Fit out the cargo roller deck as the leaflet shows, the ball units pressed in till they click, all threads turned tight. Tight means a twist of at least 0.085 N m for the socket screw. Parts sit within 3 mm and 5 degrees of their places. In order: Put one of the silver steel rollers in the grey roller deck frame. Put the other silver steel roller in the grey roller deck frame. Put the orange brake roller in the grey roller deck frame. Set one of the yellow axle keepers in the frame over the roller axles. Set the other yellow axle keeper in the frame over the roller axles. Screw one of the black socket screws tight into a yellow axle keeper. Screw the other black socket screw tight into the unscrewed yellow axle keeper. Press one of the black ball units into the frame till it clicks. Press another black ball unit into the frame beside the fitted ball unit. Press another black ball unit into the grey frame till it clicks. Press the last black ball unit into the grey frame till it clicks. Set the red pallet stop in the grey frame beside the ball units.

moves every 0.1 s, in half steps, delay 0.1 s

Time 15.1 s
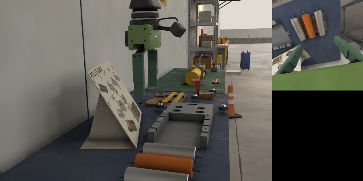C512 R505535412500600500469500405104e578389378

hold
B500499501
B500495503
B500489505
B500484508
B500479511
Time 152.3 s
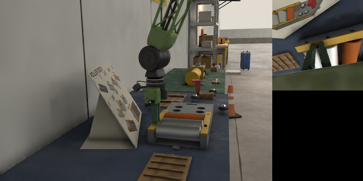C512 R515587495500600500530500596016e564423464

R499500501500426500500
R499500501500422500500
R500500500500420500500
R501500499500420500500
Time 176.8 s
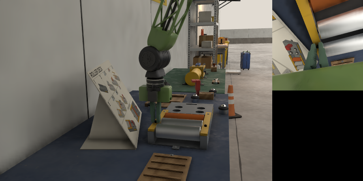C512 R515587495500600500591500459009e564424464

R499498499500582500500
R499498499500582500500
R499498499499582501500
R499498499499582501500
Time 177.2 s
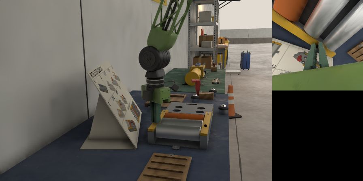C512 R515587495500600500550500414009e564424464

R497498500500582500500
R497498500500580500500
R497498500500580500500
R497498500500582500500
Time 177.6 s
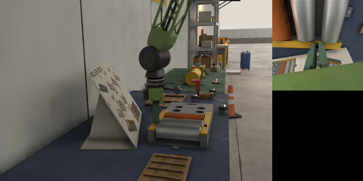C512 R515587495500600500491500400009e564424464

R497498500501582501500
R497498500501580501500
R497498500500580500500
R497498500500582500500
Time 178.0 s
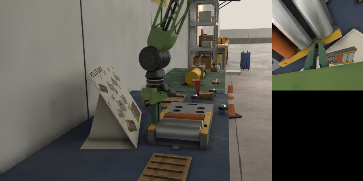C512 R515587495500600500435500424009e564424464

R497498500501582501500
R497498500501580501500
R497498500499580501500
R497498500499580501500
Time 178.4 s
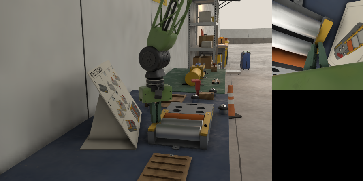C512 R515587495500600500401500483009e564424464

R499498501501580501500
R499498501501582501500
R497498500500582500500
R499498499500580500500
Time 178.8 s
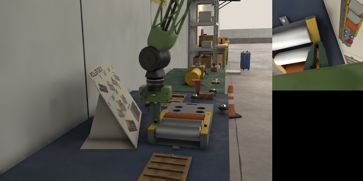C512 R515587495500600500407500537009e564424464

R500498500500580500500
R500498500500580500500
R500498500501580501500
R500498500501580501500
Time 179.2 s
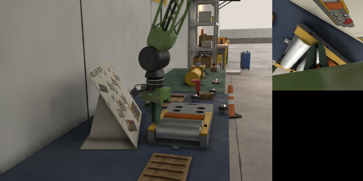C512 R515587495500600500445500584009e564424464

R500500500500580500500
R500500500500580500500
R500498500500580500500
R500498500500576500500
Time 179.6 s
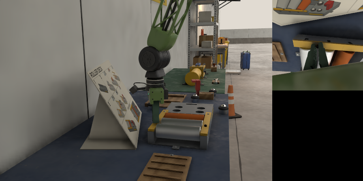C512 R515587495500600500504500600009e564424464

R500498500500550500500
hold
hold
R499498499500500500507
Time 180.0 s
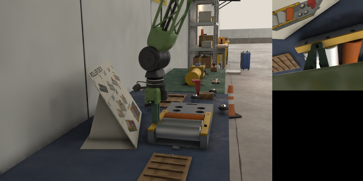C512 R515587495500600500533500594009e564424464

hold
hold
hold
R501502501500496500500
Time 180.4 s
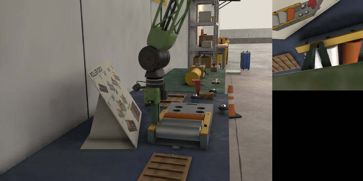C512 R515587495500600500533500594016e564424464

R501502501500468500500
R500500500500438500500
R500500500500424500500
R500500500500420500500
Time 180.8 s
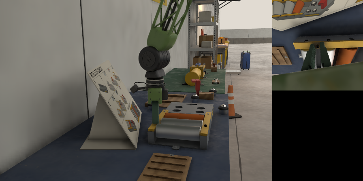C512 R515587495500600500494500600016e564424464

R500500500500418500500
R500500500500420500500
R500500500500420500500
R500500500500420500500
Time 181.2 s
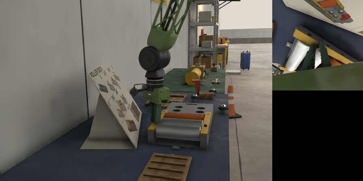C512 R515587495500600500444500583016e564424464

R500498500500420500500
R500500500500420500500
R500500500500420500500
R500500500500420500500
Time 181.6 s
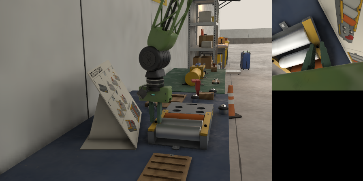C512 R515587495500600500406500535016e564424464

R500500500500420500500
R500500500500420500500
R500500500500420500500
R500500500500420500500
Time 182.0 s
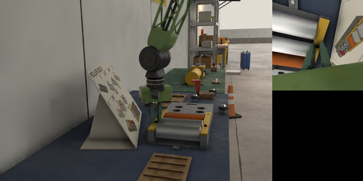C512 R515587495500600500406500467016e564423464

R500500500500420500500
R500500500500418500500
R500500500500418500500
R500500500500420500500
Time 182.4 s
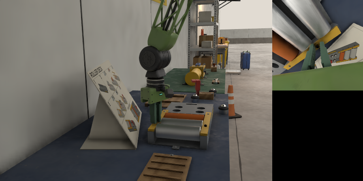C512 R515587495499600500437500423016e564423464

R500500500500420500500
R500500500501420499500
R500500500501420499500
R500500500500420500500
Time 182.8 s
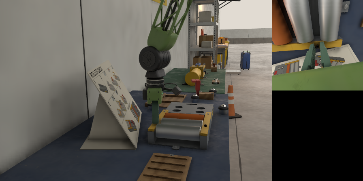C512 R515587495500600500493500400016e564424464

R500500500500420500500
R500500500500420500500
R500500500500420500500
R500500500500420500500
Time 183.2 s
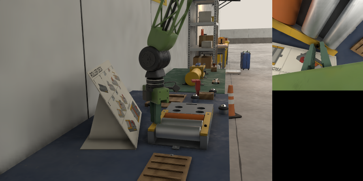C512 R515587495500600500552500415016e564424464

R500500500500420500500
R500500500500420500500
R500500500500420500500
R500500500500420500500
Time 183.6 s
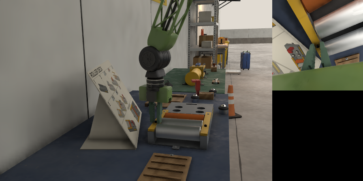C512 R515587495500600500592500460016e564424464

R500500500500420500500
R500500500500420500500
R500500500500420500500
R500500500500420500500
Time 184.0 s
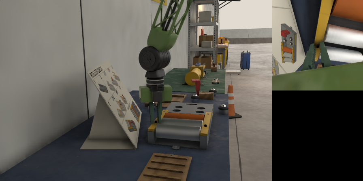C512 R515587495500600500598500521016e564424464

R500500500500420500500
R500500500500426500500
R500500500500456500500
hold
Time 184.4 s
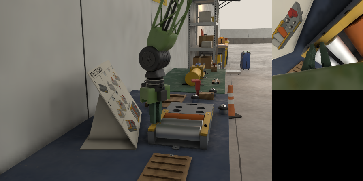C512 R515587495500600500572500569016e564424464

hold
R500498500500500500492
hold
R500500500
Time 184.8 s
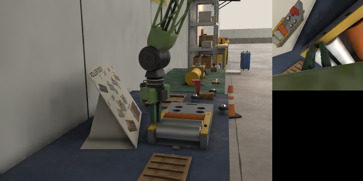C512 R515587495500600500570500571016e564424464

hold
hold
hold
R499500499500500500497
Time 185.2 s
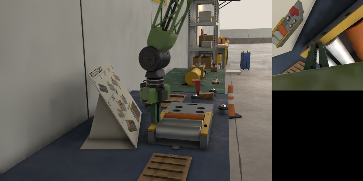C512 R515587495500600500570500571009e564424464

hold
R499500499500508500500
R500500500500538500500
R499500499500568500500
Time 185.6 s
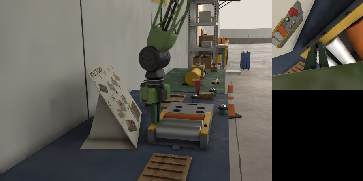C512 R515587495500600500575500566009e564424464

R499500499500580500500
R499500499500580500500
R499500499500580500500
R499500499500580500500
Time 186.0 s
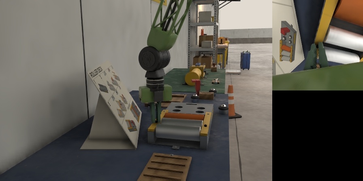C512 R515587495500600500599500513009e564424464

R499500499500582500500
R499500499500582500500
R499500499500580500500
R499500499501580501500
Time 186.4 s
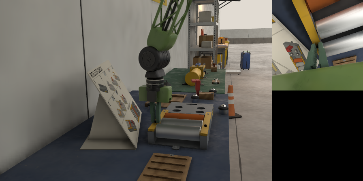C512 R515587495500600500588500453009e564424464

R499498499501582501500
R499498499500582500500
R499498499499580501500
R499498499499580501500
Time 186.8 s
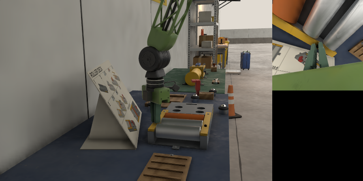C512 R515587495500600500538500408009e564424464

R499498499500582500500
R499498499500580500500
R499498499500580500500
R499498499500580500500
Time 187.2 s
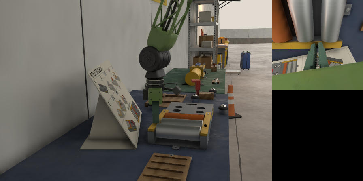C512 R515587495500600500485500401009e564424464

R499498499500580500500
R499498499499580501500
R499498499499580501500
R499498499500580500500
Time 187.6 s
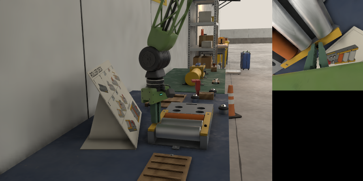C512 R515587495500600500431500428009e564424464

R499498499500580500500
R499498499500580500500
R499498499500580500500
R499498499500580500500
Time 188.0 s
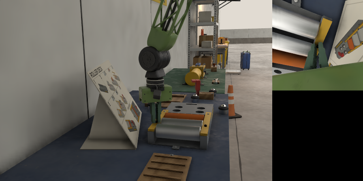C512 R515587495500600500402500481009e564424464

R499498499500580500500
R499498499500580500500
R499498499501580501500
R499498499501580501500
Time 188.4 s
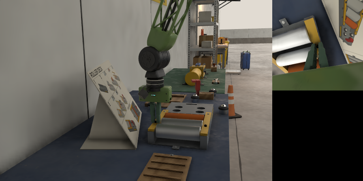C512 R515587495500600500409500542009e564424464

R499498499500580500500
R499498499499580501500
R499498499499580501500
R500498500500580500500
